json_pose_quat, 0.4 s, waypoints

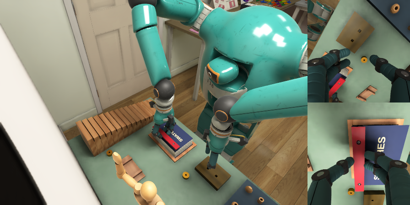R 394 -61 834, 0 1 -100, -100 -4 0, 18, tips 0 -17 146, 12 18 146, -12 17 147. L 366 154 891, -1 0 -100, 82 57 0, 37, tips 0 30 145, 12 -24 146, -12 -24 146. Base. Camera 728 307 1472, -45 -58 -68, -78 62 -1
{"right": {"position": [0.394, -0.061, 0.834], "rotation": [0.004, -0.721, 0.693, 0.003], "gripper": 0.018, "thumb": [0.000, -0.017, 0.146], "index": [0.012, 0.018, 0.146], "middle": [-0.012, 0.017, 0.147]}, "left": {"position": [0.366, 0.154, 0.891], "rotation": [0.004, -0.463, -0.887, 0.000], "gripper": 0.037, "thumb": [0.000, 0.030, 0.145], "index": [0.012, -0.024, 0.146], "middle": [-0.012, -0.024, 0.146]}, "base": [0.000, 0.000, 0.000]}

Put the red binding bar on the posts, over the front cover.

{"right": {"position": [0.394, -0.061, 0.831], "rotation": [0.004, -0.720, 0.694, 0.003], "gripper": 0.003, "thumb": [0.000, -0.010, 0.143], "index": [0.012, 0.014, 0.145], "middle": [-0.012, 0.011, 0.145]}, "left": {"gripper": 0.034, "thumb": [0.000, 0.026, 0.145], "index": [0.012, -0.025, 0.147], "middle": [-0.012, -0.025, 0.146]}}
